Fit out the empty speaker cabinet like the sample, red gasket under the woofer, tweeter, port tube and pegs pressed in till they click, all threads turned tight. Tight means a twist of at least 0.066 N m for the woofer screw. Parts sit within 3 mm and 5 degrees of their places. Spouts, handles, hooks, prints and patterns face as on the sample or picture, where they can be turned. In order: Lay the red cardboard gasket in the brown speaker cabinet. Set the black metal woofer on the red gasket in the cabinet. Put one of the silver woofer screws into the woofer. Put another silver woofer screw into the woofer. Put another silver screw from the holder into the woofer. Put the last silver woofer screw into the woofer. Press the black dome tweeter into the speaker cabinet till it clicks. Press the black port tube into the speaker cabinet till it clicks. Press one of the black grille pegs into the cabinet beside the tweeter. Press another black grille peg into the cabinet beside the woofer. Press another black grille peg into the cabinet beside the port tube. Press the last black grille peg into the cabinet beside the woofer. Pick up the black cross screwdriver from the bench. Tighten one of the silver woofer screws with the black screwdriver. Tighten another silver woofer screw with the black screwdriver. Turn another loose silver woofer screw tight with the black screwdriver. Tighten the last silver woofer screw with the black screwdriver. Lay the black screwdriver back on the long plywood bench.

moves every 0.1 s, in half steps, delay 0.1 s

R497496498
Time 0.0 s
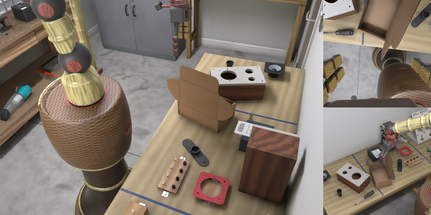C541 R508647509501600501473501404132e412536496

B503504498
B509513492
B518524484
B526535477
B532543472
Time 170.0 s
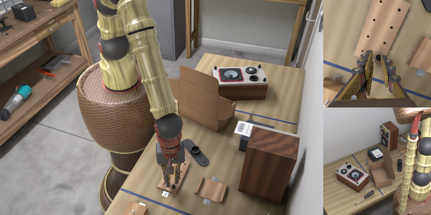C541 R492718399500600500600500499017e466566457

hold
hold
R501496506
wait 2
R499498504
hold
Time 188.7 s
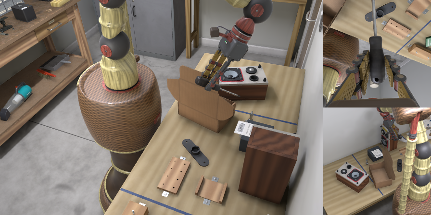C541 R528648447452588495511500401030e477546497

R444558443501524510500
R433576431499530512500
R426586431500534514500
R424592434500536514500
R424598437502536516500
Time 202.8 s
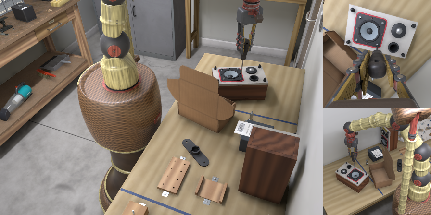C541 R579663528500600500597500523029e485548522

R497512501500506500500
R497510501500538500500
R497504501500574500500
R496504499500602500500
R497504498500616500500
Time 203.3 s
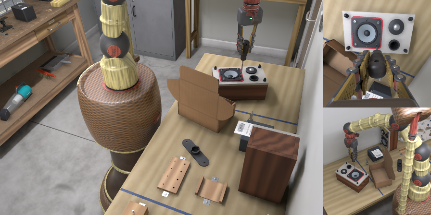C541 R580665528500600500599500487029e486549522

R497504498500620500500
R497504498499622497500
R494504498499622497500
R494504498499622497500
R495504497500624500500
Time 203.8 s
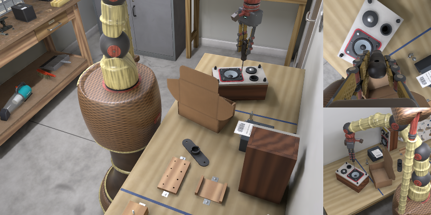C541 R580665528500600499533499406029e486549522

R495504497500624500500
R495504497501622498500
R494504498499622497500
R494504498498622499500
R494504498500622500500
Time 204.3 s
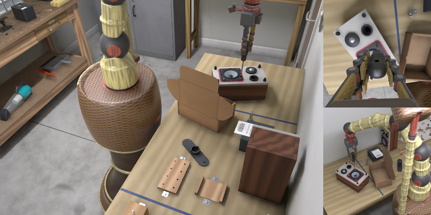C541 R580665528500600500429500430029e486549522

R494504498501624498500
R494504498499624497500
R494504501498622499500
R496504499498622499500
R496504499501622498500
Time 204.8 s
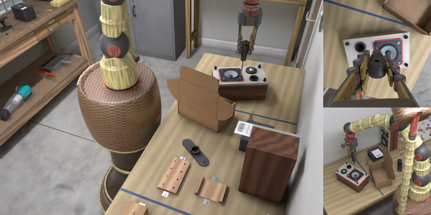C541 R579665528500600499406500533029e486549522

R494504498501622498500
R494504498499612497500
R496504499498594499500
R496504499500556500500
R496504499500522500500
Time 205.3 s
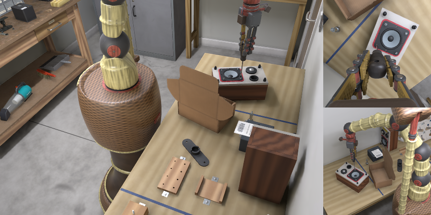C541 R579665528500600500474500597029e486549522

hold
hold
R494496498
R496488499500494500500
R496486499500462500500
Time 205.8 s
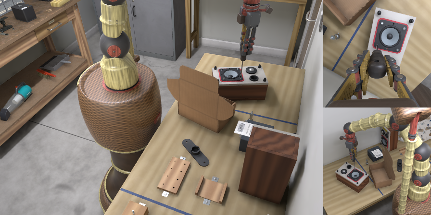C541 R579664528500600500476500597029e485548522

R496488499500426500500
R495494497502400501500
R497496498502386501500
R498496499502382501500
R498496499502380501500
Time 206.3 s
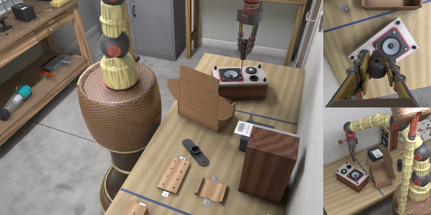C541 R579663528500600500409500542029e485548522

R497496498502378501500
R496496499500378500500
R496496499501380498500
R497496498502380501500
R497496498502378501500
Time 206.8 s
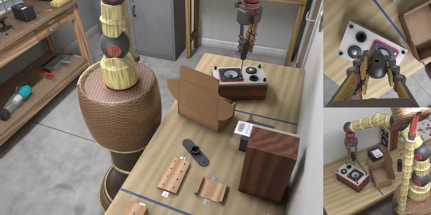C541 R579663528500600500422500437029e485548522

R498496499502378501500
R498496499500378500500
R498496499500380500500
R497496501502380501500
R497496501502378501500
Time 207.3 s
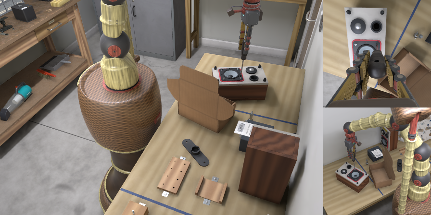C541 R579663528500600500523500403029e485548522

R497496501500378500500
R496496499500378500500
R496496499502378501500
R497496498502382501500
R498496499500392500500
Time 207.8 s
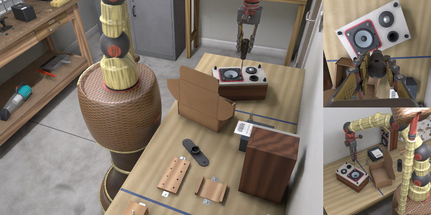C541 R579663528500600500598500478029e485548522

R497498501500408500500
R496506499500444500500
R496512499501486498500
R497508498501534498500
R497504498500574500500
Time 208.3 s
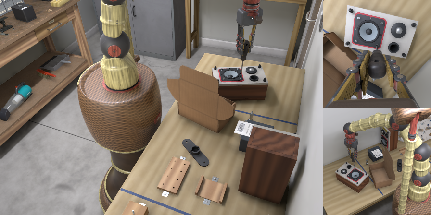C541 R579665528500600500599500511029e485548522

R497504498500602500500
R497504498500616500500
R496504499498622499500
R496504499498624499500
R494504498500624500500
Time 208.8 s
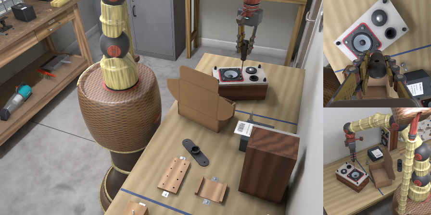C541 R580665528500600499561499421029e486549522

R495504497501624498500
R495504497500624500500
R494504498500622500500
R494504498498622499500
R494504498498624499500
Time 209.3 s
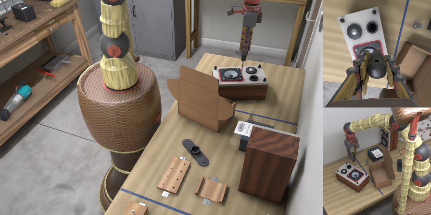C541 R580665528500600500456500410029e486549522

R494504498500624500500
R494504498500624500500
R496504499498624499500
R494504501498624499500
R496504499498624499500
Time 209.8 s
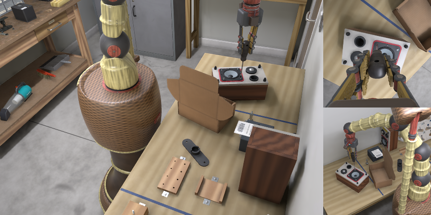C541 R579665528500600500400500501029e486549522

R494504498500624500500
R494504498501624498500
R496504499498620499500
R496504499498610499500
R496504499498594499500
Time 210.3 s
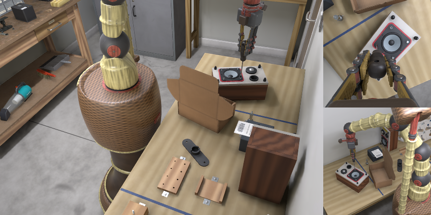C541 R579665528500600500454500589029e486549522

R496504499500558500500
R496504499500522500500
hold
hold
R496496499
R496488499500496500500
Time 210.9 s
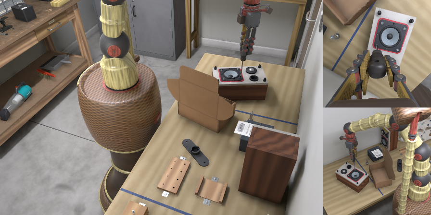C541 R579665528500600500478500597029e486549522

R496486499500464500500
R496490499500428500500
R494494498502400501500
R497496498502386501500
R498496499502380501500
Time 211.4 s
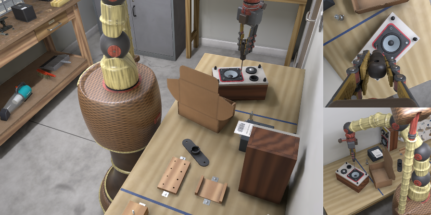C541 R579664528500600500421500561029e485548522

R498496499502378501500
R497496498502378501500
R497496498503380499500
R496496499501380498500
R496496499500378500500
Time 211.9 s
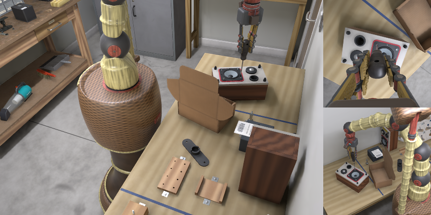C541 R579664528500600500410500456029e485548522

R497496501500378500500
R500496500502380501500
R498496499502380501500
R497496498500378500500
R497496498500378500500
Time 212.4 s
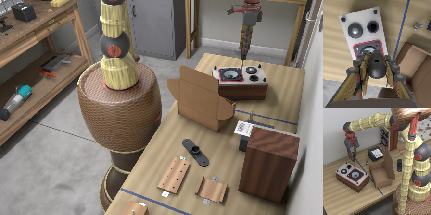C541 R579664528500600500501500400029e485548522

R497496501500378500500
R497496501502378501500
R497496501502378501500
R498496499500380500500
R497496498500382500500
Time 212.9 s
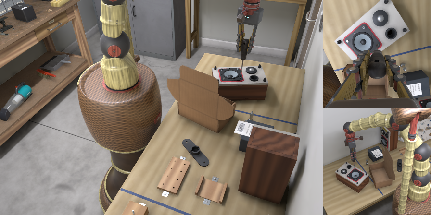C541 R580664528500600500590500457029e485548522

R496496499500390500500
R496498499502408501500
R496506499500446500500
R498512499500486500500
R497508501500534500500
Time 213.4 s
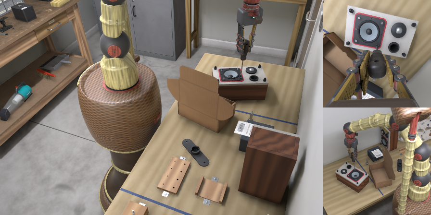C541 R580665528500600500598500520029e486549522

R496504499501574498500
R496504499499602497500
R497504498501616498500
R497504498500622500500
R497504498500624500500
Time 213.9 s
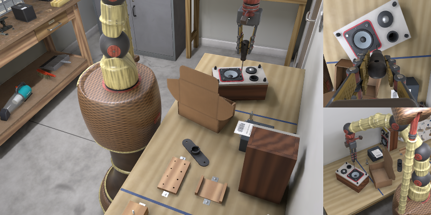C541 R580665528500600500577500437029e486549522

R496504499501624498500
R494504498499624497500
R494504498501624498500
R494504498500624500500
R494504498500624500500
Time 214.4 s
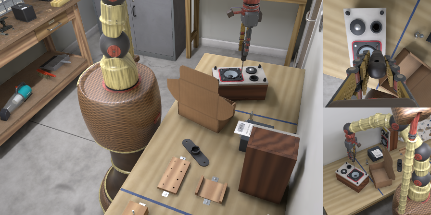C541 R580665528500600499476500403029e486549522

R494504498500624500500
R494504498501622498500
R494504498501622498500
R494504498500624500500
R496504499500624500500
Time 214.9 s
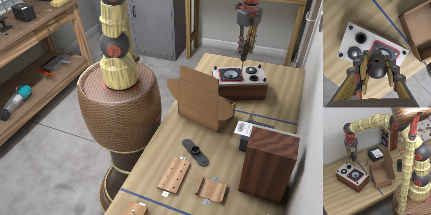C541 R580665528500600499402500479029e486549522

R494504501500624500500
R494504501501624498500
R493504500501624498500
R494504498501622498500
R496504499500612500500
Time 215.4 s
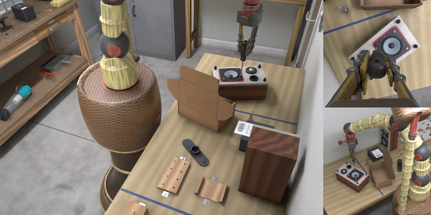C541 R579665528500600500438500579029e485549522

R496504499500594500500
R496504499500558500500
hold
hold
hold
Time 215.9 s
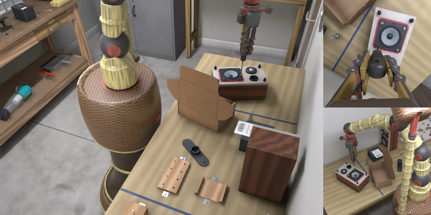C541 R579665528500600500478500598029e486549522

R496496499
R496488499500496500500
R496486499500464500500
R496490499502426501500
R494494498502400501500
R497496498502386501500
